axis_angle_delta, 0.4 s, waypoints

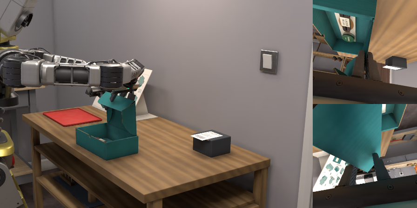R 487 30 1016, -11 70 -71, -99 -16 0, 33. L 484 133 955, 11 -66 -74, 99 15 1, 5. Base. Camera -173 -1682 1423, 43 87 -23, 90 -44 1

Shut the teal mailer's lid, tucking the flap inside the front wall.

right position: -0.8 -0.3 -0.8; rotation: 0.05 -1.00 -0.01 1.9; gripper: 3.2
left position: -0.3 0.1 -0.5; rotation: 0.25 -0.96 0.15 2.8; gripper: 0.1
base: 0.0 0.0 0.0
